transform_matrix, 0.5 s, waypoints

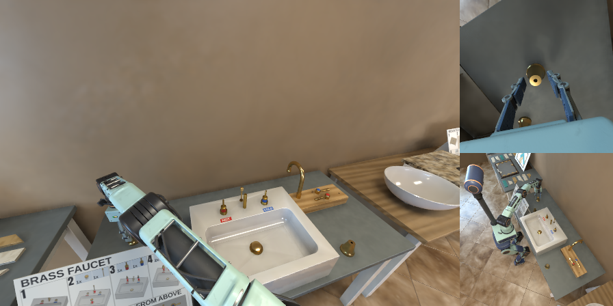R 595 410 67, -1 1 -100, 99 -17 -1, 56. Base. Camera 7 110 764, 83 -24 -51, -28 -96 0
matrix: 0.167 0.986 -0.006 0.595 0.986 -0.167 0.010 0.410 0.009 -0.007 -1.000 0.067; gripper: 0.056
base: 0.000 0.000 0.000

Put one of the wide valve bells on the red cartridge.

matrix: 0.167 0.986 -0.004 0.595 0.986 -0.167 0.012 0.410 0.011 -0.006 -1.000 0.062; gripper: 0.016
